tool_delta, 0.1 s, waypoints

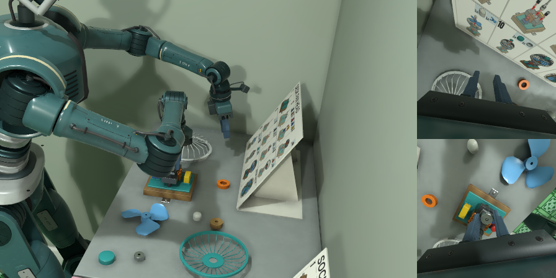R -49 789 1317, -1 100 1, -80 0 -60, 28. L 117 770 1535, 21 98 3, 16 0 -99, 32. Base. Camera 882, 4 46 89, 100 -8 0

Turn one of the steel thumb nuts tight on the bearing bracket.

R500501501500500501501 L500500501500500499500 B501500500
